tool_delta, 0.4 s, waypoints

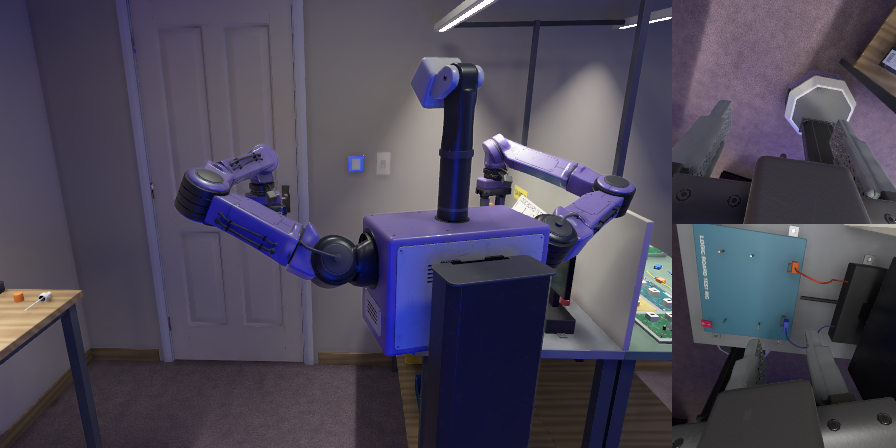R 479 403 1387, 0 100 0, 96 0 27, 40. L -203 407 1231, 0 100 0, 97 0 23, 94. Base. Camera 731, 0 29 96, 100 1 0

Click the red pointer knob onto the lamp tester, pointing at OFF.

R500499500500500500500 L499500500500500500500 B517499398
